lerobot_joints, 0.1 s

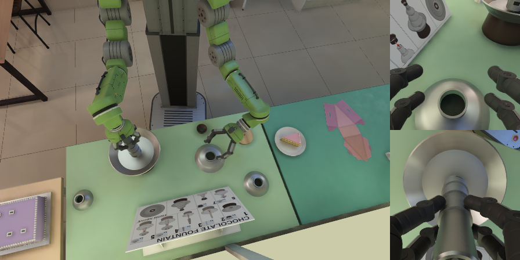R joints -6 -4 63 54 117 152 1, 526 -147 1011, 0 0 -100, -54 84 0, 20, tips 19 -18 146, 18 18 146, -18 17 147, -18 -15 146. L joints 32 -13 36 61 92 -103 28, 512 208 894, 48 -72 -50, -83 -55 0, 75, tips 19 46 147, 18 -45 147, -18 -46 147, -18 46 147. Torso joints 805. Base. Camera 829 100 1820, -40 2 -92, -1 100 3
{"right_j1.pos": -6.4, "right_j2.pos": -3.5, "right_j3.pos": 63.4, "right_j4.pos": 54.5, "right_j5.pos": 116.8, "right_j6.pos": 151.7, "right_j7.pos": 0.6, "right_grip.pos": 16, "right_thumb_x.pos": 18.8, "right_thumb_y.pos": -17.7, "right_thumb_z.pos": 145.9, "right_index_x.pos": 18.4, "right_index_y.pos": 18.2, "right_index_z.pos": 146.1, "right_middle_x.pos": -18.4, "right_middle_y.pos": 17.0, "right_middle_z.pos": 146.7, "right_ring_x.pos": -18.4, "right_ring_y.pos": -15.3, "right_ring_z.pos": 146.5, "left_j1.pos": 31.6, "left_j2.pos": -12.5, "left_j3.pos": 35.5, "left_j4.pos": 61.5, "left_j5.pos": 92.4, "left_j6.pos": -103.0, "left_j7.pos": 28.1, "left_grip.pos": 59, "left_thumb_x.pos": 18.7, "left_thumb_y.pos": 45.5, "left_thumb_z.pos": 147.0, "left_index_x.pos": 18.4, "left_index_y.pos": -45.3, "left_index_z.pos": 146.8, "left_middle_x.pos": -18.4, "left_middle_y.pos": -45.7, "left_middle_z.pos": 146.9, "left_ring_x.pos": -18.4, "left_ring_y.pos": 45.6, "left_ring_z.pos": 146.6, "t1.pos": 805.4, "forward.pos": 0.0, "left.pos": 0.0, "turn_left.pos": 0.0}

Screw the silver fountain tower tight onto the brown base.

{"right_j1.pos": -6.5, "right_j2.pos": -3.7, "right_j3.pos": 63.8, "right_j4.pos": 54.4, "right_j5.pos": 116.3, "right_j6.pos": 152.2, "right_j7.pos": 29.2, "right_grip.pos": 4, "right_thumb_x.pos": 18.7, "right_thumb_y.pos": -14.0, "right_thumb_z.pos": 144.6, "right_index_x.pos": 18.4, "right_index_y.pos": 12.4, "right_index_z.pos": 144.5, "right_middle_x.pos": -18.4, "right_middle_y.pos": 8.4, "right_middle_z.pos": 144.1, "right_ring_x.pos": -18.4, "right_ring_y.pos": -6.4, "right_ring_z.pos": 143.4, "left_j1.pos": 31.6, "left_j2.pos": -12.3, "left_j3.pos": 34.7, "left_j4.pos": 62.6, "left_j5.pos": 92.5, "left_j6.pos": -103.3, "left_j7.pos": 28.6, "left_grip.pos": 60, "left_thumb_x.pos": 18.7, "left_thumb_y.pos": 45.7, "left_thumb_z.pos": 147.0, "left_index_x.pos": 18.4, "left_index_y.pos": -45.7, "left_index_z.pos": 146.8, "left_middle_x.pos": -18.4, "left_middle_y.pos": -45.5, "left_middle_z.pos": 146.8, "left_ring_x.pos": -18.4, "left_ring_y.pos": 45.7, "left_ring_z.pos": 146.5, "t1.pos": 804.3, "forward.pos": -0.1, "left.pos": -0.1, "turn_left.pos": 0.0}
